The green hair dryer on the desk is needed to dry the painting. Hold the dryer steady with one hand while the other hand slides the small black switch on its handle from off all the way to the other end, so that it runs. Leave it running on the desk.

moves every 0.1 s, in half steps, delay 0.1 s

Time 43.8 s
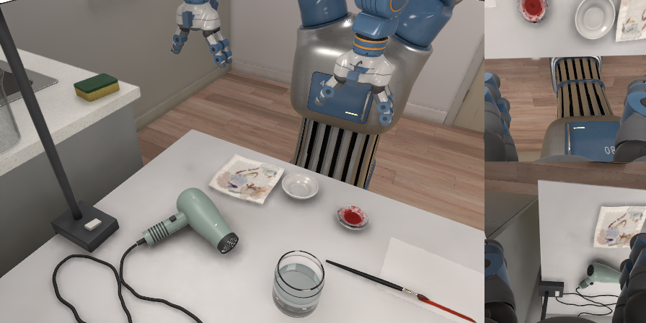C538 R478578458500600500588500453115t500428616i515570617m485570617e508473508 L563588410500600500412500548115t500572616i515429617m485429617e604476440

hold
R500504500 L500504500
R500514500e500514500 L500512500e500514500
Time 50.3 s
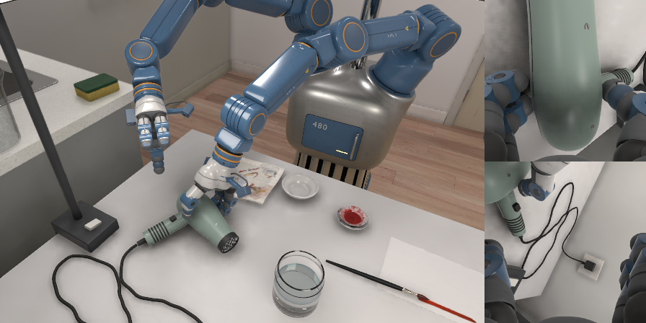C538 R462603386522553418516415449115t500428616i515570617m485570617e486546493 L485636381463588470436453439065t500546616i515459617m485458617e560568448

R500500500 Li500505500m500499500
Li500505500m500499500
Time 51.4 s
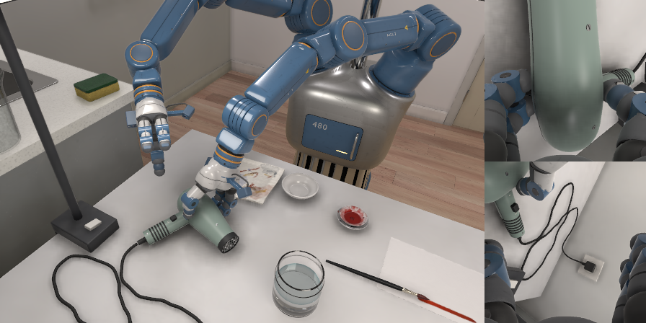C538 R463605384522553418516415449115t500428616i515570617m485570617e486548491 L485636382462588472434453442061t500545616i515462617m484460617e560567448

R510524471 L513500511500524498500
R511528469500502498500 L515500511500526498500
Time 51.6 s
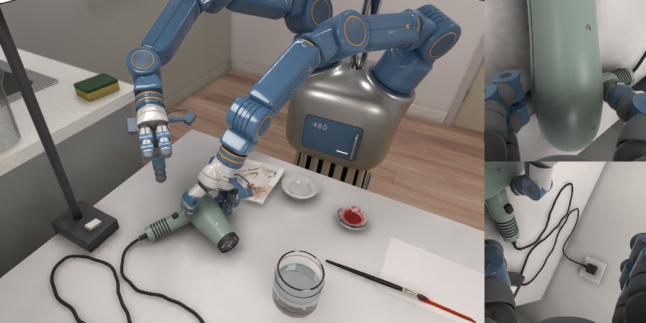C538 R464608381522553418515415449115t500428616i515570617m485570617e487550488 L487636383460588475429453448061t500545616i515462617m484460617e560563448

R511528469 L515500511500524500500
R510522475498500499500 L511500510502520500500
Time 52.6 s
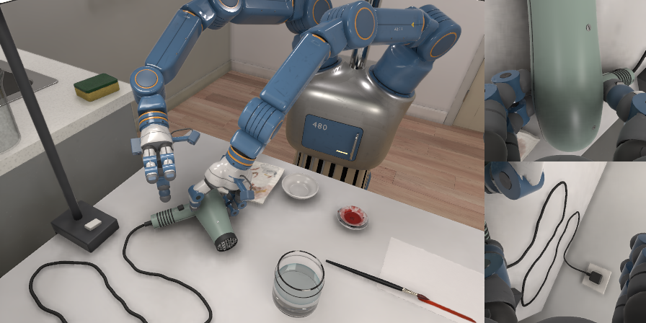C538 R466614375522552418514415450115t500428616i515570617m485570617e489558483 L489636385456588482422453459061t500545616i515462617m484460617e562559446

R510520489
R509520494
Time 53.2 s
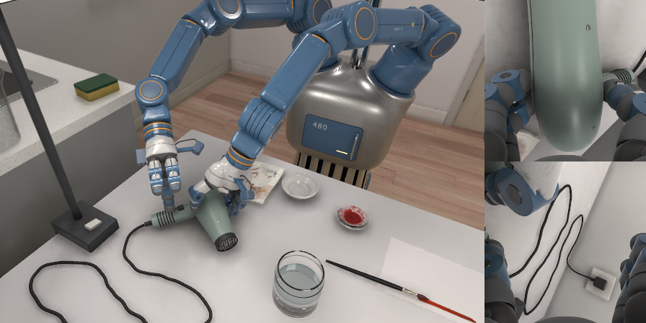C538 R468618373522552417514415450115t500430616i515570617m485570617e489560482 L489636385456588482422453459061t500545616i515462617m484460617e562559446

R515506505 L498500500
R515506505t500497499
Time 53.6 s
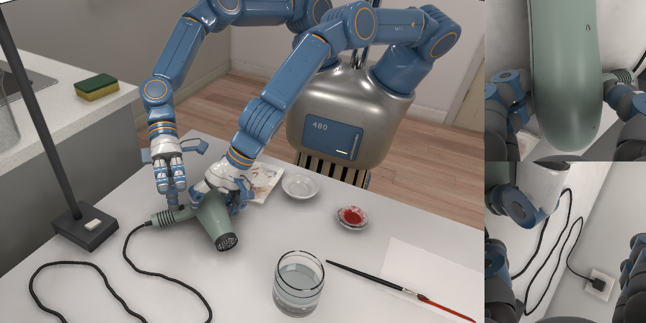C538 R471618374522552417515415450115t500431617i515570617m485570617e488559483 L489636384456588482422453459061t500545615i515462617m484460617e562559446

R516506506t500495497 L494500499
R514508505t500494497
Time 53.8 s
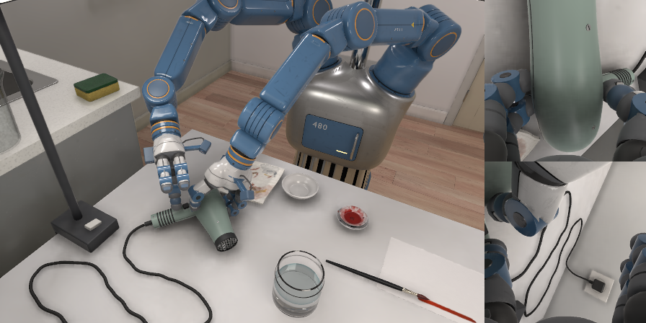C538 R472618375522552417515415450115t500431617i515570617m485570617e488558484 L489636384456588482422453459061t500545615i515462617m485460617e562559446

R514508505 L493500497
R516508506t500493496
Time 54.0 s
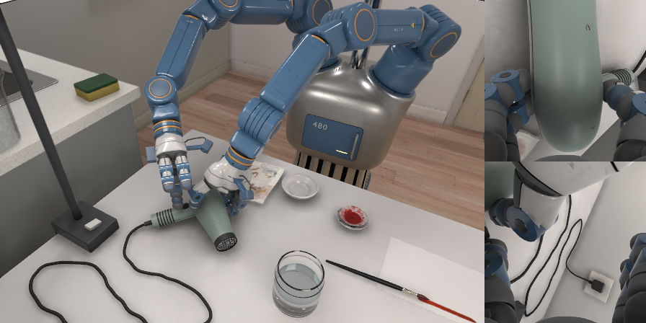C538 R472618375521552417516415451115t500431617i515570617m485570617e487557485 L489636384457588482421453459061t500544615i516462617m485459617e562560446

R515508505t500492496 L493500497
hold
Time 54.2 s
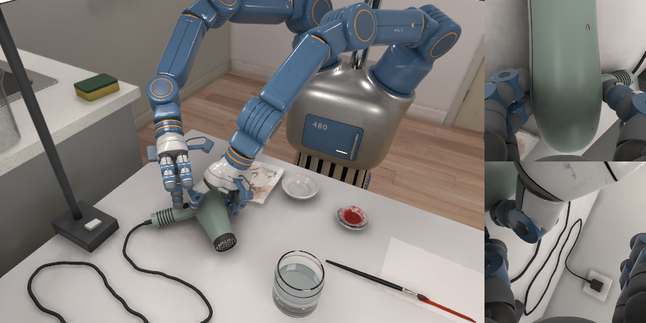C538 R472618375521552417516414451115t500431617i515570617m485570617e487557485 L489636384457588483421453460061t500544615i516461617m485458617e562560446

Rt500491495
Lm500519496
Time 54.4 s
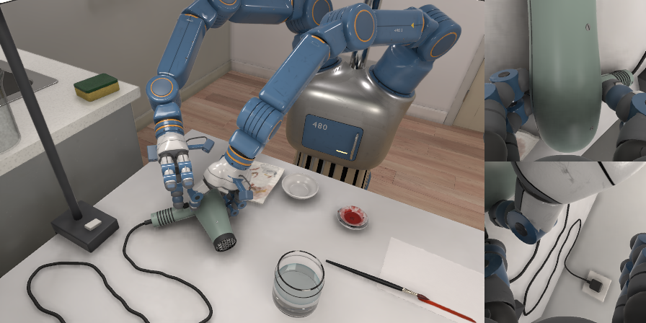C538 R473618375521552417516414451115t500430617i515570617m485570617e487557485 L489636384457588483421453460061t500543615i516461617m485458617e562560446

Rt500491495
hold
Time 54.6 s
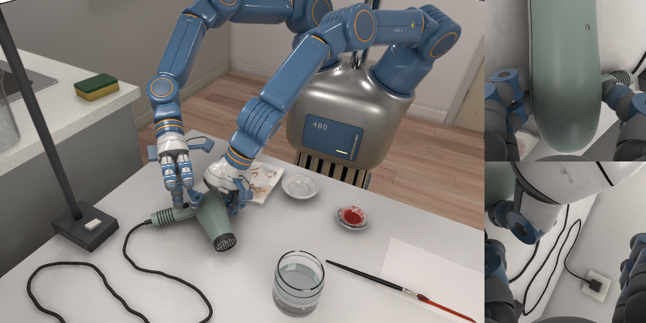C538 R473617375521552417517414451115t500430616i515570617m485570617e487557485 L489636384457588483421453460061t500543615i516461617m486458617e562560446

Rt500491495
hold
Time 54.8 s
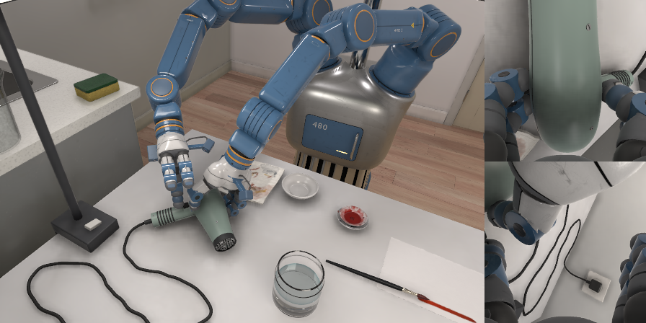C538 R473617375521551417517414451115t500429616i515570617m485570617e487557485 L489636385457588483421453460061t500543615i516461617m486458617e562560446

Rt500492494
R504510501t500492494 L496500499t500490498i499510498m500510498
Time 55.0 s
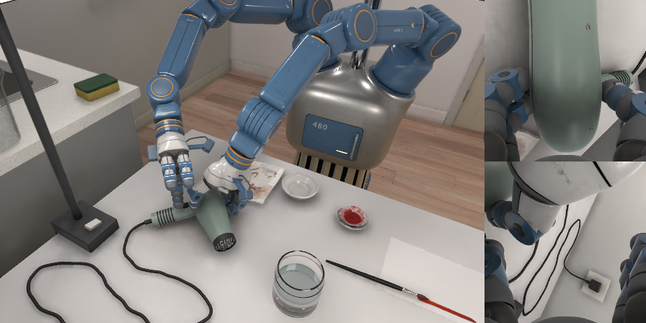C538 R473617375521551417516414451115t500429616i515570617m485570617e487557485 L489636385457588483421453460061t500544615i516461617m486458617e562560446

R493506496 L500500500t500501500i500501500m500501500
R486498493 L502500500i500499500m500499500
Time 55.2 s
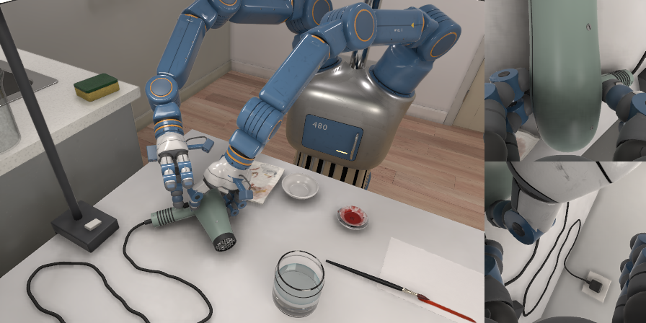C538 R472617374522552417515414450115t500426613i515570617m485570617e488557484 L489636385456588482421453460063t500545615i516461617m486458617e562559446

R484486494t500496498 L502500500t500501500i500498500m500498500
R485478499t500501501 Lt500501500i500498500m500498500
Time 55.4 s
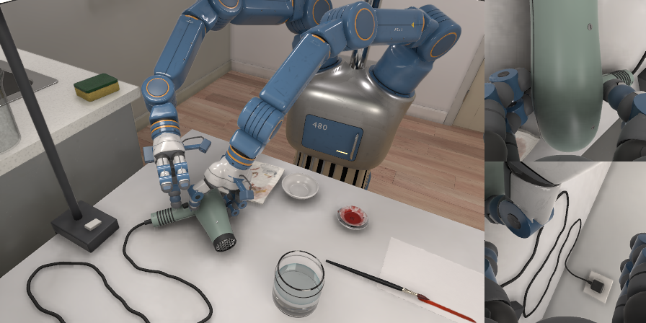C538 R470616374522552418514415450115t500423611i515570617m485570617e489558483 L489636385456588482421453460065t500546615i516460617m486457617e562559446

R492476508t500505504 Lt500502500i500497500m500497500
R490474517 L504494501t500508500i499489500m500492500
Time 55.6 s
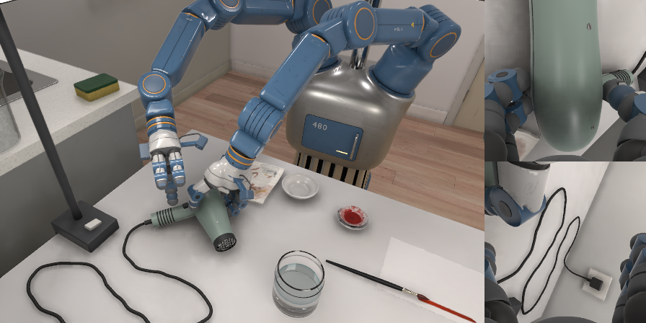C538 R469614374522552418514415450115t500424613i515570617m485570617e488556483 L489636385456588482422453459067t500547615i516459617m486456617e562559446

R488468526 L509480504t500516500i499484500m499487500
R487462530 L514462507t500517500i499482500m499485500
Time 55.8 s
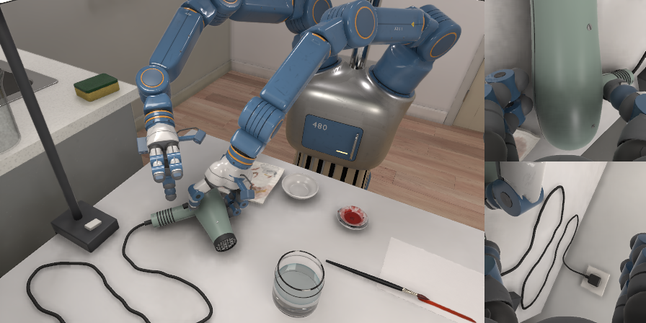C538 R467610378522552418514415450115t500427615i515570617m485570617e488553486 L490633385456588482422453459083t500555616i516450618m485449618e562556447

R487460532 L521448509t500510500
R487462530 L525442510
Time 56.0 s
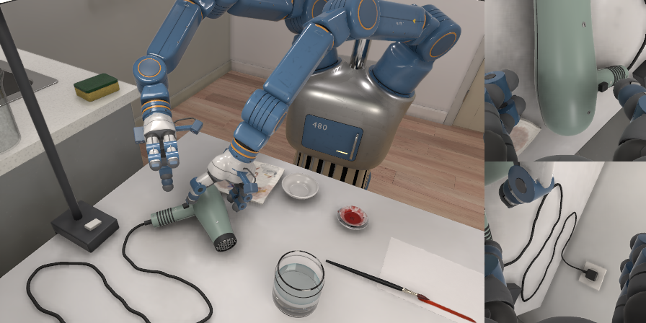C538 R466605381522552417514414450115t500428615i515570617m485570617e487549489 L493627386456588482422453459098t500562616i516442618m485442618e563550448

R485462530 L527442510
R485462530 L525442510
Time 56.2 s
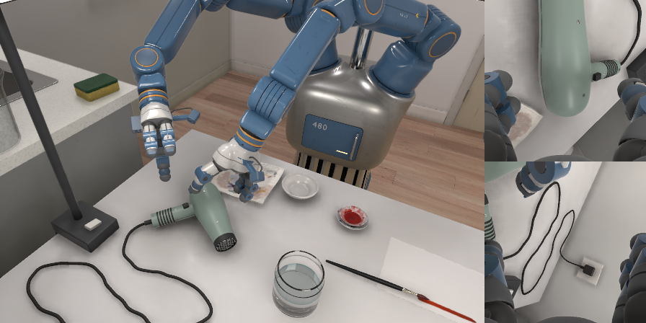C538 R465602383522552417514415450115t500428615i515570617m485570617e486546492 L495623387456588482422453459099t500562616i515440618m485441617e565543450

R485462530e502468518 L528442512
R488468528 L525450510
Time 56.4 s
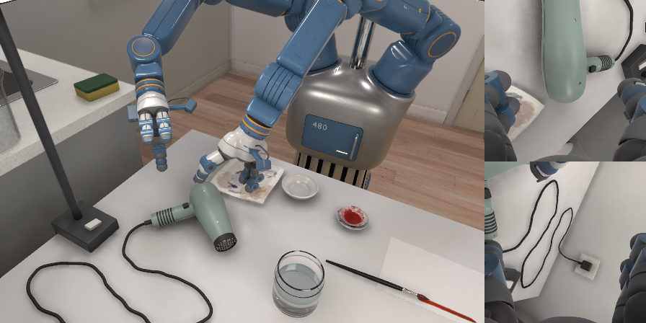C538 R462597387522552417514414450115t500428615i515570617m485570617e487542494 L499615388456588482422453459099t500562616i515440618m485440617e567536452

R492474518 L518464506
R495486512 L509480504
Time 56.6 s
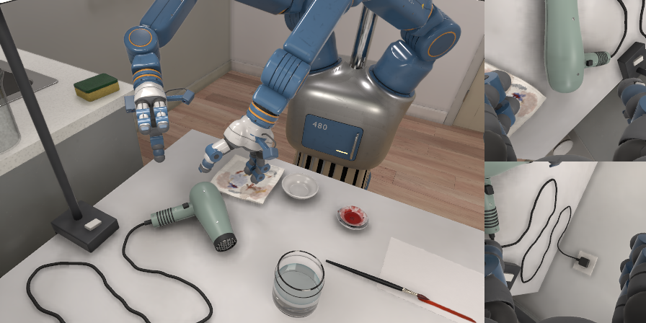C538 R462595389522552417514414450115t500428615i515570617m485570617e487540496 L500612389456588482422453459099t500562616i515440617m485440617e569533453

L505490503
hold
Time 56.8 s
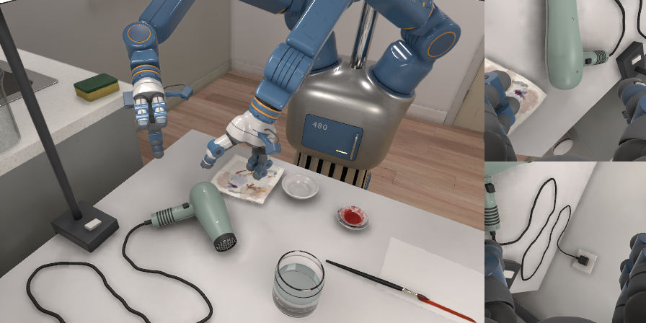C538 R461595390522552418514415450115t500428615i515570617m485570617e487540497 L501611389456588482422453459099t500562616i515440617m485440617e569532453

L500500500
hold
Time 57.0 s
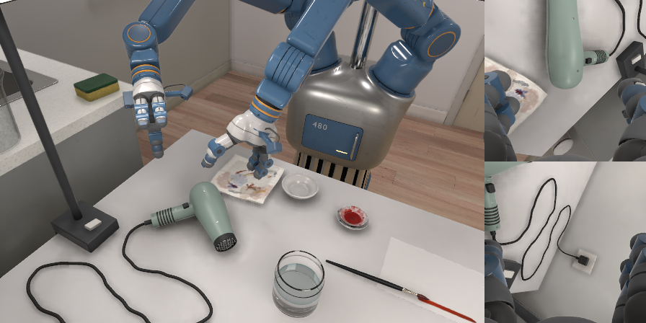C538 R461595390522552418514415450115t500428615i515570617m485570617e487540497 L501611389456588482422453459099t500562616i515440617m485440617e569532453

hold
hold
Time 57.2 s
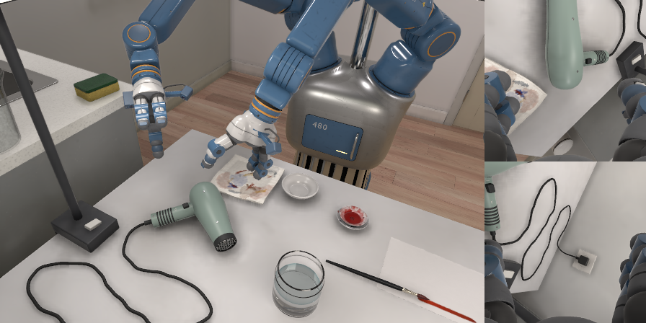C538 R461595389522552418514415450115t500428615i515570617m485570617e487540497 L501611389456588482422453459099t500562616i515440617m485440617e569532453

hold
hold
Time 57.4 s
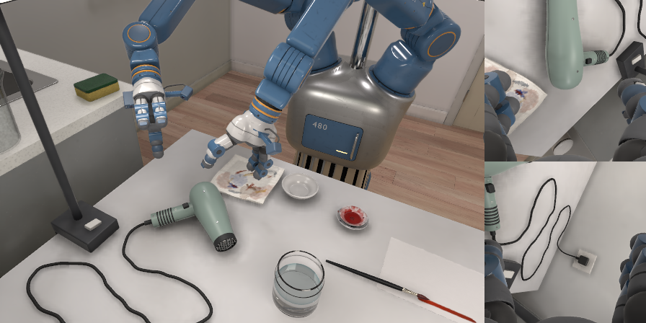C538 R461595389522552418514415450115t500428615i515570617m485570617e487540497 L501611389456588482422453459099t500562616i515440617m485440617e569532453

hold
hold
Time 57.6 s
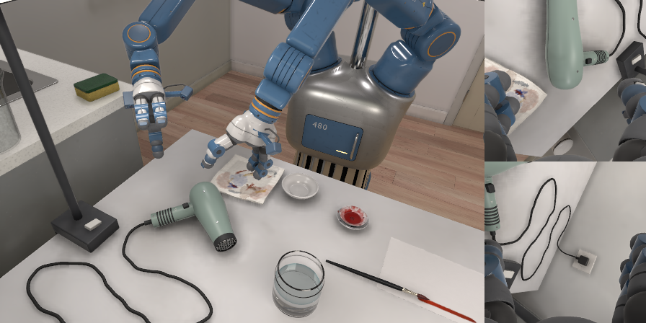C538 R461595389522552418514415450115t500428615i515570617m485570617e487540497 L501611389456588482422453459099t500562616i515440617m485440617e569532453

hold
hold
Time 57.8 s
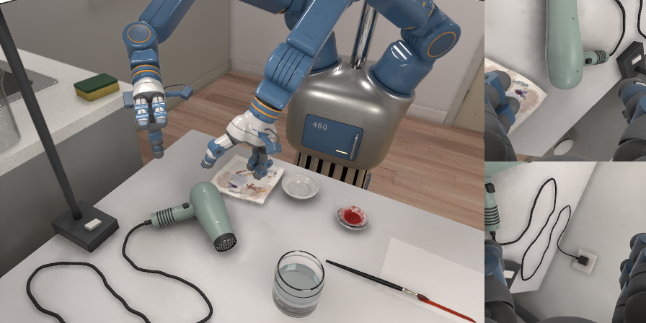C538 R461595389522552418514415450115t500428615i515570617m485570617e487540497 L501611389456588482422453459099t500562616i515440617m485440617e569532453

hold
hold
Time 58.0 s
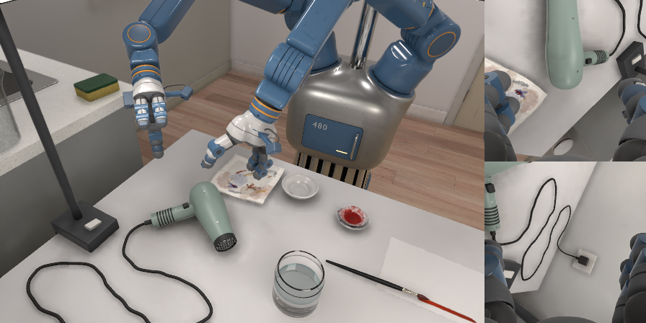C538 R461595389522552418514415450115t500428615i515570617m485570617e487540497 L501611389456588482422453459099t500562616i515440617m485440617e569532453

hold
hold
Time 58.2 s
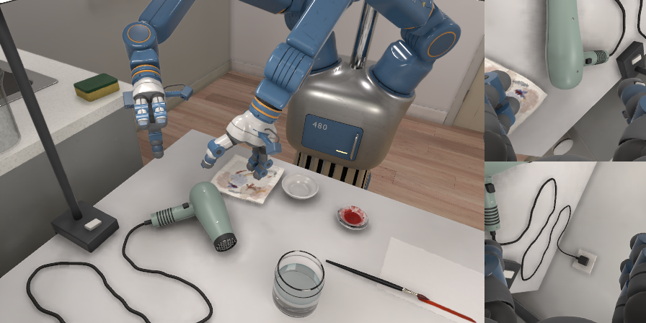C538 R461595389522552418514415450115t500428615i515570617m485570617e487540497 L501611389456588482422453459099t500562616i515440617m485440617e569532453

hold
hold
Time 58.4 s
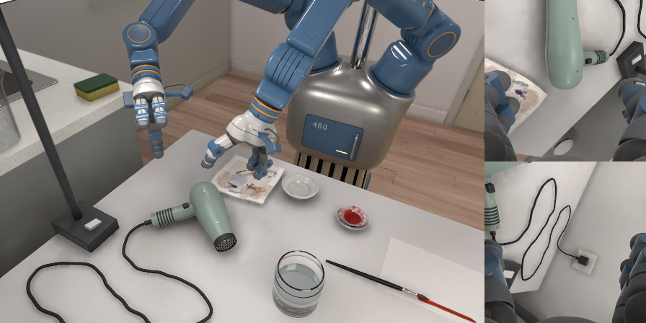C538 R461595389522552418514415450115t500428615i515570617m485570617e487540497 L501611389456588482422453459099t500562616i515440617m485440617e569532453

hold
hold
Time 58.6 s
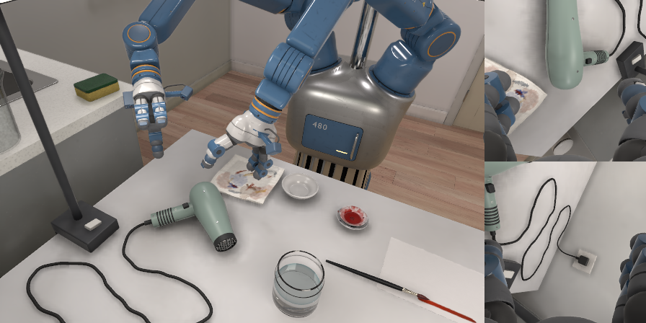C538 R461595389522552418514415450115t500428615i515570617m485570617e487540497 L501611389456588482422453459099t500562616i515440617m485440617e569532453

hold
hold
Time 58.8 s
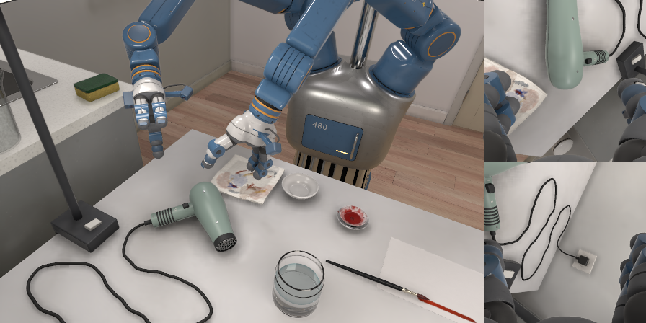C538 R461595389522552418514415450115t500428615i515570617m485570617e487540497 L501611389456588482422453459099t500562616i515440617m485440617e569532453

done
